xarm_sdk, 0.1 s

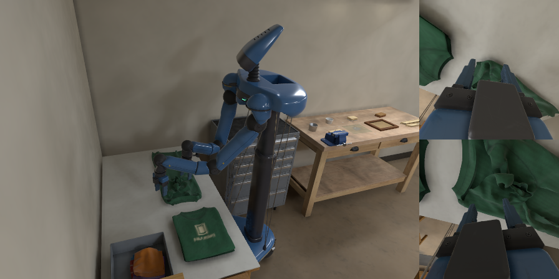R 438 -7 133, 6 3 -100, 57 -82 1, 60. L 614 120 133, 2 2 -100, 54 -84 0, 60. Base. Camera 685 1443 1206, -24 -85 -48, -97 25 3
right.set_servo_cartesian([438.4, -6.6, 133.4, 179.5, -4.0, 34.7])
right.set_gripper_position(541)
left.set_servo_cartesian([613.6, 119.8, 132.8, -179.9, -1.6, 32.8])
left.set_gripper_position(540)
base.move(0.0, 0.0, 0.0)

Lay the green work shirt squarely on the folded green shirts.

right.set_servo_cartesian([438.2, -0.9, 132.1, 180.1, -3.7, 34.3])
left.set_servo_cartesian([614.9, 120.3, 132.3, -180.0, -1.8, 34.1])
base.move(-0.1, 0.0, 0.0)
